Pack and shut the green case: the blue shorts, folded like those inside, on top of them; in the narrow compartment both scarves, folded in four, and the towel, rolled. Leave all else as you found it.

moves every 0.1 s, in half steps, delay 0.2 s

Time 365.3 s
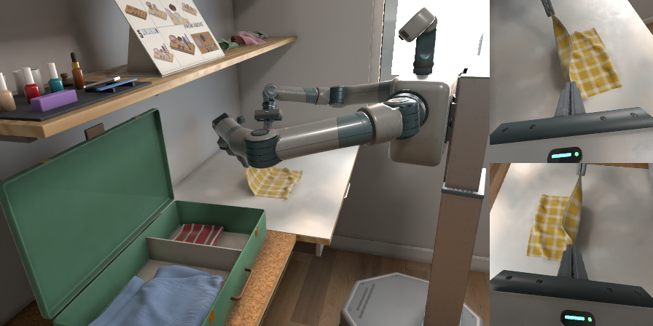C522 R515655675485583447408507538002e609608709 L491655618527583549586502449002e506595506

R547500481507498518500 L550500478506498516500e511490451
R548500480508498519500 L551502480506500519500
R548500480508498519500 L551502480506500519500
R548502480509498516500 L550502481506500519500
R547504481509498516500 L548502482506498519500
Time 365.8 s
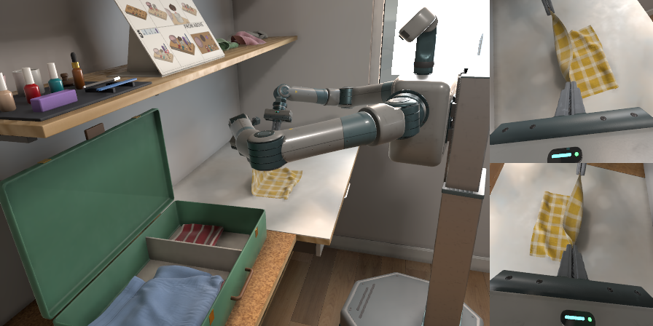C522 R523655672475583451407495537002e622612716 L500655614516584552586514450002e508593497

R544506481509500516500 L545504482506498519500
R544510481510500518500 L545510482506500519500
R544514484510500518500 L543514482506500519500
R543520482510500518500 L544520484504500520500
R541522483510500518500e556516516 L541522483504500520500
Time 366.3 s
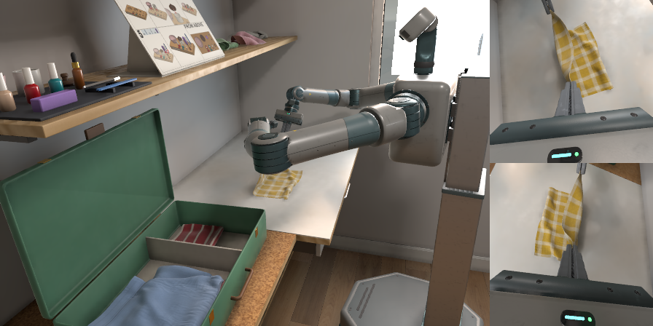C522 R531656668466583456409481536002e634615722 L509656611505583555583527452002e510593489

R539526485510500518500 L539526485504500520500
R539528485510500518500 L539526485507500520500
R540528482508500519500 L541528483506500519500
R541532483507500518500 L541530483507500520500
R540534482507500518500 L541534483507500518500
